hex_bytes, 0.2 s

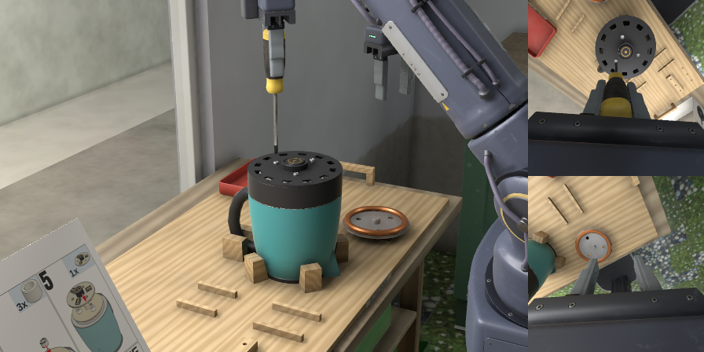R 228 399 1390, 0 100 0, 81 0 59, 50. L 10 298 1188, 2 100 1, 20 1 -98, 29. Base. Camera 652, -1 38 93, 100 2 0

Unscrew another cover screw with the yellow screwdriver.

8008008008008008008BE7FF7FE8197EE804997FF9800800800
